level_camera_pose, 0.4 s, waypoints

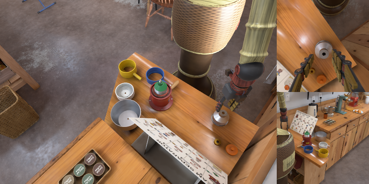R 323 795 408, -1 100 1, 98 1 20, 54. Base. Camera 921, -9 83 55, 99 11 0
R581699352499600501598501520054 B500500500

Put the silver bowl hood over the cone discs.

R582700351500600500598500520054
